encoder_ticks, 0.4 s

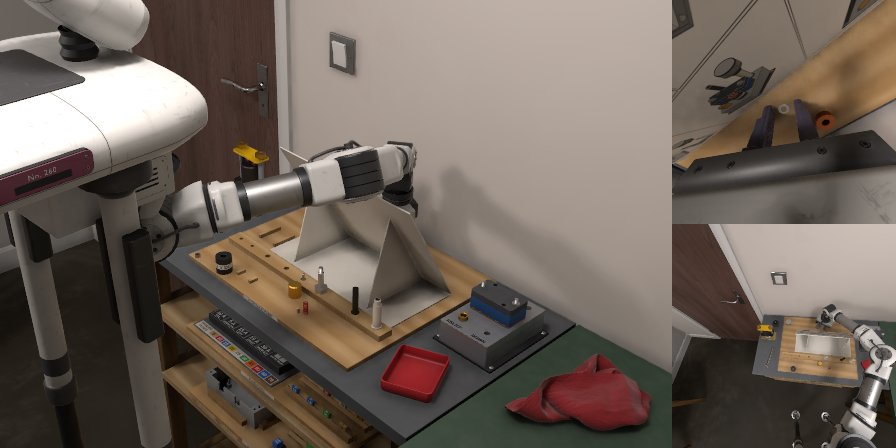R joints 34 99 -116 72 -72 68 -118, 860 -19 23, 0 1 -100, 50 87 1, 28. Torso joints 669. Base. Camera -409 -1055 1018, 63 60 -50, 69 -72 0
2434,3170,728,2863,1225,2826,707,28,669,0,0,2048

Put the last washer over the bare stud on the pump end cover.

2434,3170,728,2863,1224,2826,704,25,669,0,0,2048
